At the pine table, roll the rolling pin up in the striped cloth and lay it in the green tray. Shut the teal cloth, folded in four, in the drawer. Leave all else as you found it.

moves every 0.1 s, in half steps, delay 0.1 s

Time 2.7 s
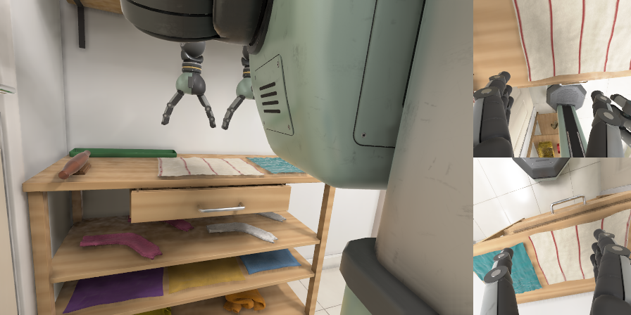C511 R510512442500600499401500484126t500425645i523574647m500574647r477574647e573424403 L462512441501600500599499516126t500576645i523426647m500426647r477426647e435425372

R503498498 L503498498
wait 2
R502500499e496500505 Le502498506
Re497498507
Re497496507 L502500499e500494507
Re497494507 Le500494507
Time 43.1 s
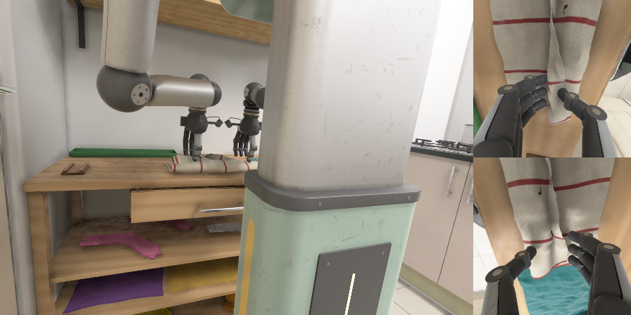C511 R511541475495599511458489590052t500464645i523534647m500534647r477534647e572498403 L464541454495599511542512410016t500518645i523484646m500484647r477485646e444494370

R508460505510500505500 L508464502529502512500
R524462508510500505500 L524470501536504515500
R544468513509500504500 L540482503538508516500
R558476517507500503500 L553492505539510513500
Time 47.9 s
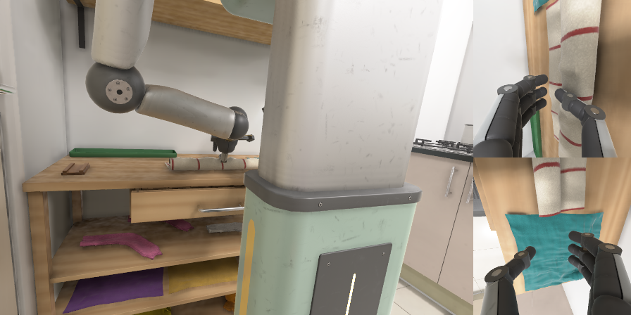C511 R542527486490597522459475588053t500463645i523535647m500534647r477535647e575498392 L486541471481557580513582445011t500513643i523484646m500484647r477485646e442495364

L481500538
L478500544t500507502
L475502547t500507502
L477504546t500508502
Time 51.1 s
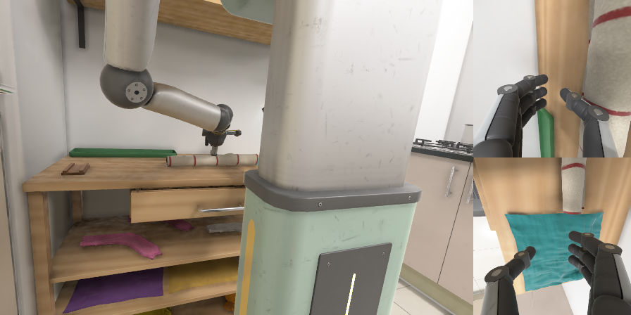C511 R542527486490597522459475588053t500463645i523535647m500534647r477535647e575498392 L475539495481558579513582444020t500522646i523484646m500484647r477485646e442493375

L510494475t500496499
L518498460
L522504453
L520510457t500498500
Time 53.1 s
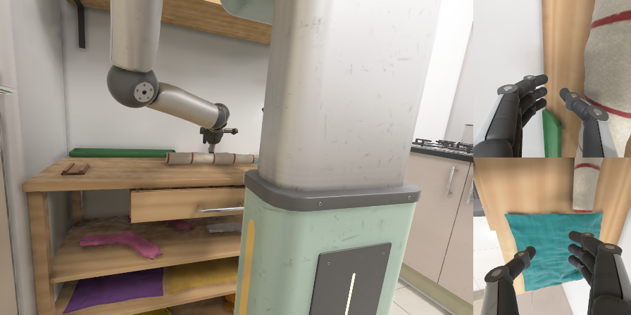C511 R542527486490597522459475588053t500463645i523535647m500534647r477535647e575498392 L472538502481557580513582444020t500522646i523484646m500484647r477485646e444492379

L521504451t500496499
L520510457
L516514469
L506516484
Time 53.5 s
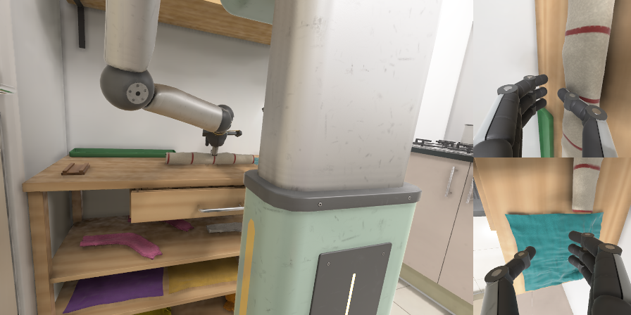C511 R542527486490597522459475588053t500463645i523535647m500534647r477535647e575498392 L476540493481557580513582445015t500517645i523484646m500484647r477485646e444493373

L499514498
L492506517t500505502
L484502531t500508502
L480502543t500509503
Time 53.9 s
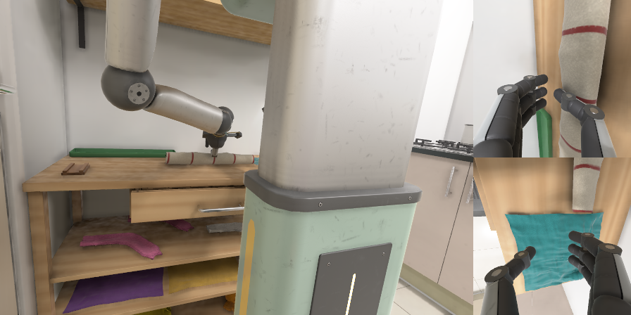C511 R542527486490597522459475588053t500463645i523535647m500534647r477535647e575498392 L476541494481557580513582445010t500512643i523484646m500484647r477485646e444494373

L476502548t500510503
L477502550t500510503
L474504549t500510503
L478504544t500510502
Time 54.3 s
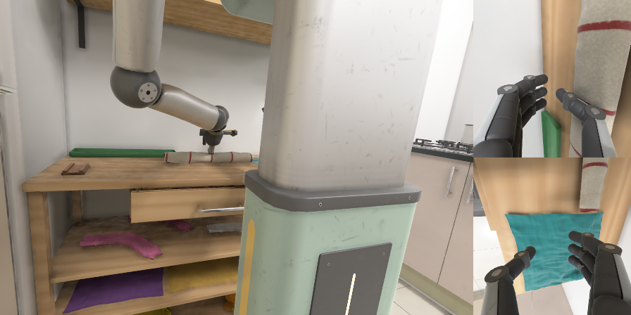C511 R542527486490597522459475588053t500463645i523535647m500534647r477535647e575498392 L471540505481557580513582445014t500516644i523484646m500484647r477485646e445492379

L480504536t500509502
L488504519
Lt500505501
hold
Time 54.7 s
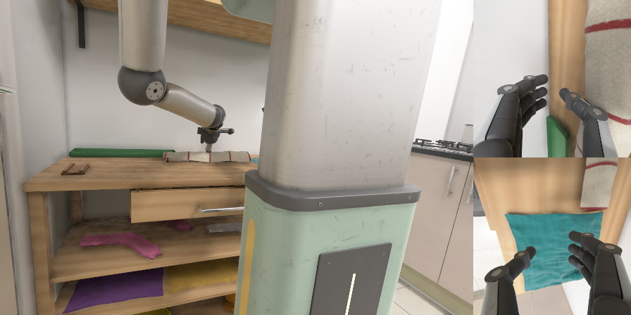C511 R542527486490597522459475588053t500463645i523535647m500534647r477535647e575498392 L468540512481558580513582444019t500521646i523484646m500484647r477485646e446490384

Lt500502500
Lt500501500
L499500498500500500500
Lt500499500
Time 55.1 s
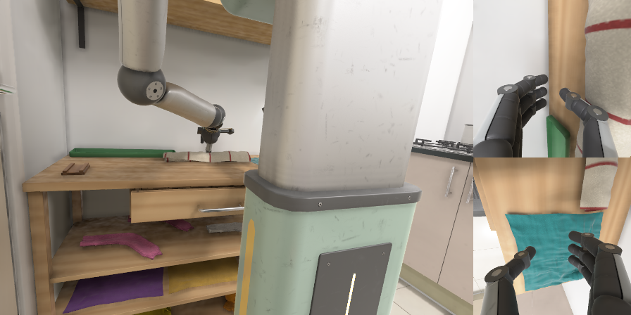C511 R542527486490597522459475588053t500463645i523535647m500534647r477535647e575498392 L468540511481558579514582444019t500521646i523484646m500484647r477485646e446490384

L497500499503500501500
L499492498
L501484497t500498499
L502480499t500498499
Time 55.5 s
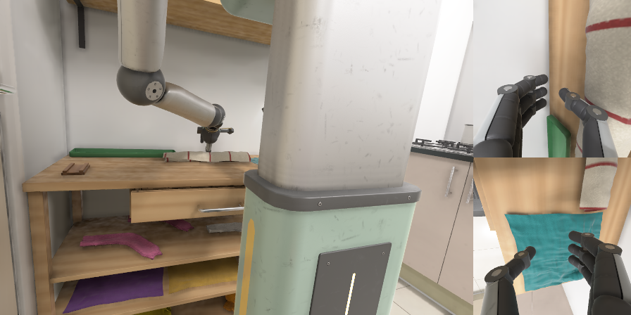C511 R542527486489597522459475588053t500463645i523535647m500534647r477535647e575498392 L468539512481558580513582444019t500521646i523484646m500484647r477485646e446490384

L499482498t500497499
L499484498
hold
L502494499
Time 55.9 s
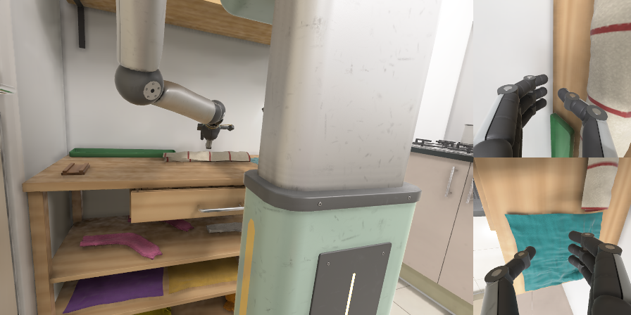C511 R542527486490597522459475588053t500463645i523535647m500534647r477535647e575498392 L468536512481557580513582444016t500518645i523484646m500484647r477485646e445490384

hold
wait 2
L499496498t500502500i500497500m500497499r500497500
L499494498t500506500i500494500m500494499r500494500
L499484498497498499500t500509500i500491500m500491500r500490500
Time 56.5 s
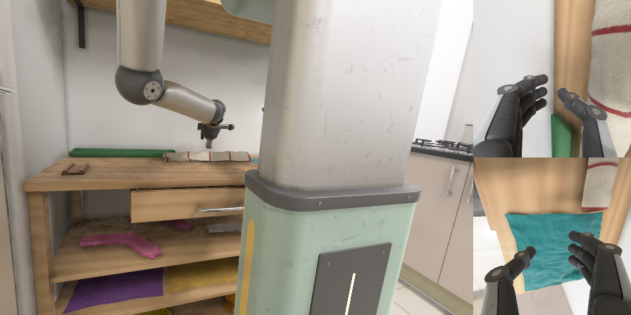C511 R542527486490597522459475588053t500463645i523535647m500534647r477535647e575498392 L468535512481557580513582444016t500518645i523484646m500484647r477484646e445490384

L501476497493498500500t500511500i500489500m500489500r500489500
L501464497485496498500t500512500i500488500m500488500r500488500
L502458496477494493500t500513500i500488500m500487500r500488500
L504468488470494490500t500513500i500488500m500487500r500488500
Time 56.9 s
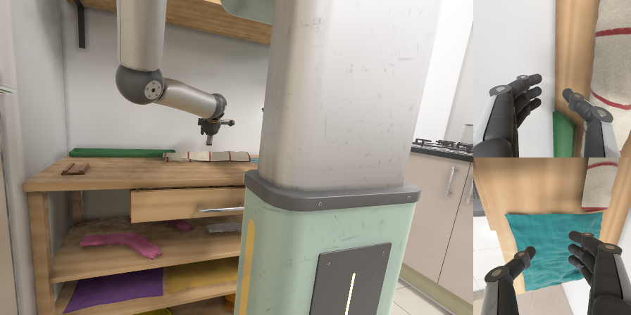C511 R542527486490597522459475588053t500463645i523535647m500534647r477535647e575498392 L468531511480562576515578439037t500528645i523473646m500473646r477473646e445490385

L505484478463492490500t500513500i500488500m500488500r500487500
L510500470459490488500t500513500i500487500m500488500r500487500
L513512464458490486500t500511500m500491500
L513520461457490485500t500507500
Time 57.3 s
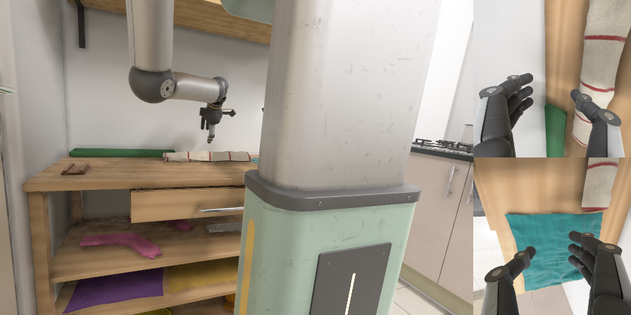C511 R542527486490597522459475588053t500463645i523535647m500534647r477535647e575498392 L469527507482581556525559423065t500542645i523459647m500459647r477459647e451488390

L513520461457490485500
L511518462460488485500
L509516466464490487500
L507512474470494490500
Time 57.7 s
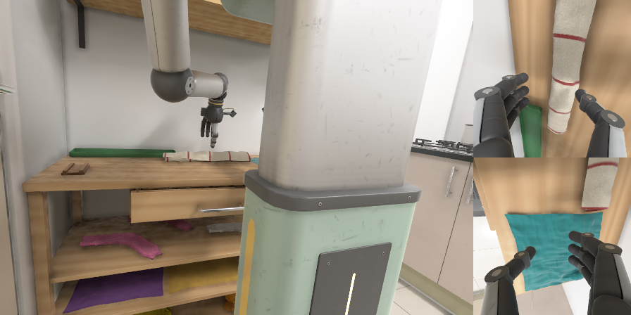C511 R542527486489597522459475588053t500463645i523535647m500534647r477535647e575498392 L473532498490596527536529411076t500548645i523454647m500454647r477454646e461487395

L505508482481496493500
L501504490491498496500
hold
hold
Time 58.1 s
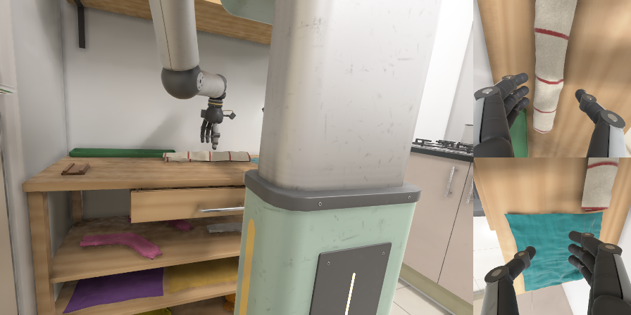C511 R542527486490597522459475588053t500463645i523535647m500534647r477535647e575498392 L474535494495599511540512409077t500548645i523454647m500454647r477454646e465484399

hold
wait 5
L498498497
hold
hold
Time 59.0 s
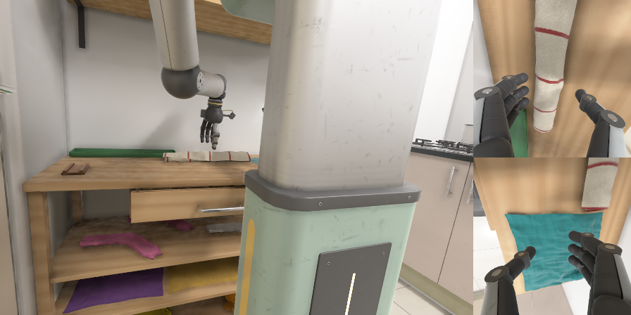C511 R542527486489597522459475588053t500463645i523535647m500534647r477535647e575498392 L474535494494599511540512409077t500548645i523454647m500454647r477454646e465484399

L496504505497500499500t500498500i500502500m500502500r500502500
L495514510496502498500t500495500i500505500m500505500r500505500e498488520
L492528514493504497500t500492500i500508500m500508500r500509500
L491544515492504495500t500489500i500511500m500511500r500511500
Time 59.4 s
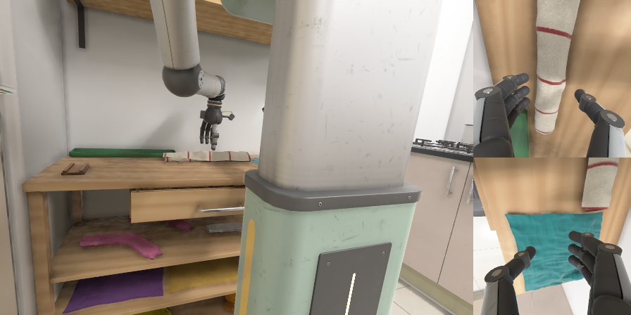C511 R542527486489597522459475588053t500463645i523535647m500534647r477535647e575498392 L473537496495600508540510409072t500546645i523456646m500456647r477456646e465483401

L495548510494504494500t500489500i500512500m500512500r500512500
L498548504t500489500i500512500m500512500r500512500
L497538499t500489500i500512500m500512500r500512500
L499524498t500488500i500512500m500512500r500511500
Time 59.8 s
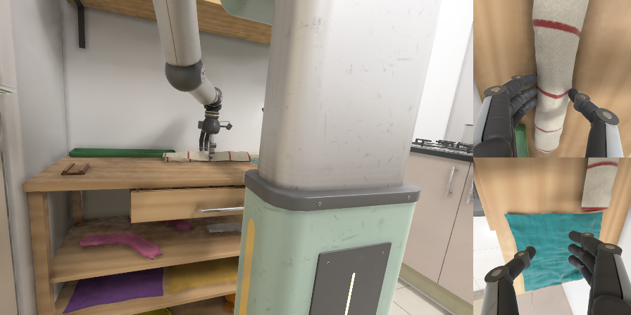C511 R542527486489597522459475588053t500463645i523535647m500534647r477535647e575498392 L472548498498600504538505408048t500535645i523469647m500469647r477469647e465479406

L499510498t500495499i500502500m500502500r500502500
Lt500486496i500507498m500507498r500506498
Lt500478492i500512497m500511497r500511497
Lt500476491i500514496m500514496r500513496
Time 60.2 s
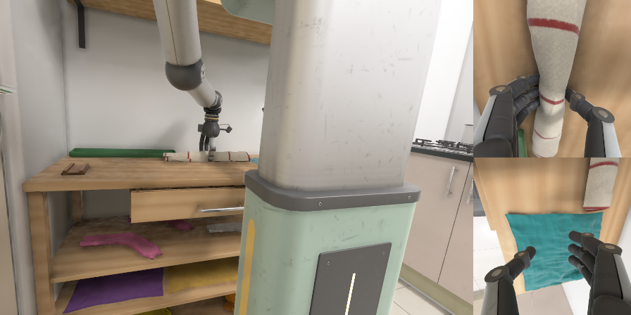C511 R542527486490597522459475588053t500463645i523535647m500534647r477535647e575498392 L472550498498600505538505408036t500528645i523474647m500474646r477475646e464479407

Lr500512497
Lt500477492
L498494497
L501484497503500501500
